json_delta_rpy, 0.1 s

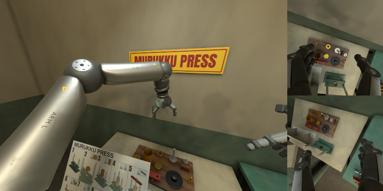R 513 -253 1146, 15 38 -91, 42 -86 -29, 126, tips 0 -75 145, 23 74 147, 0 74 147, -23 74 147. L 679 115 1109, 32 -7 -95, 22 -96 15, 108, tips 0 63 145, 23 -62 147, 0 -62 147, -23 -62 147. Base. Head 22 19. Camera 139 35 1416, 88 36 -32, 38 -93 0

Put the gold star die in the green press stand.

{"right": {"position": {"x": 0.6, "y": -0.4, "z": -0.3}}, "left": {"position": {"x": -0.4, "y": 0.5, "z": -23.9}, "rotation": {"roll": -0.7, "pitch": 3.3, "yaw": 4.9}, "grip": 0.73, "thumb": {"thumb_x": 0.0, "thumb_y": -3.4, "thumb_z": 0.0}, "index": {"index_x": 0.0, "index_y": 3.6, "index_z": 0.0}, "middle": {"middle_x": 0.0, "middle_y": 3.6, "middle_z": 0.0}, "ring": {"ring_x": 0.0, "ring_y": 3.6, "ring_z": 0.0}}}
